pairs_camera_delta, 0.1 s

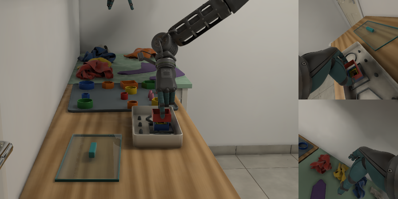R -149 -484 2046, -3 96 27, -99 0 -11, 96, tips 15 -12 123, 21 106 124, 4 106 125, -13 107 122. L 40 37 1255, -2 96 28, -7 -28 96, 34, tips 15 -14 124, 15 -81 125, 6 -45 63, -10 -43 56. Base. Camera 447, 2 -96 -27

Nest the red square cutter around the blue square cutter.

R: position x=+0 y=+0 z=+0 | L: position x=-1 y=+16 z=+5 rotation rx=-0.1 ry=-0.3 rz=+0.0 grip=-15 thumb thumb_x=+1 thumb_y=-19 thumb_z=-3 index index_x=+2 index_y=+20 index_z=-3 middle middle_x=+0 middle_y=+0 middle_z=+0 ring ring_x=+0 ring_y=+0 ring_z=+0
